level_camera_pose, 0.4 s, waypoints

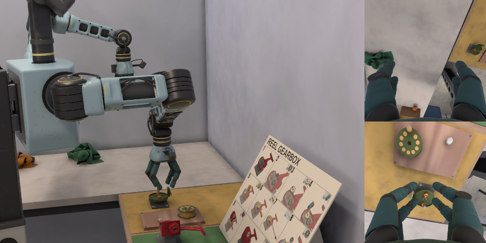R -80 584 1651, 0 100 1, -91 0 -42, 28, tips 19 -22 132, 19 22 131, -19 22 131, -19 -22 132. L -233 349 2022, 0 100 0, 42 0 -91, 112, tips 19 66 131, 19 -66 131, -19 -66 131, -19 66 131. Base. Camera 679, -1 22 97, 100 3 0
R480646663500600501409500458028t500500500i500500500m500500500r500500500 L442587756500600500542500409112t500500500i500500500m500500500r500500500 B500500500

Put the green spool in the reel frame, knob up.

R491645651500600500462500407045t500490500i500510500m500511500r500490500 L442587755500600500542500409112
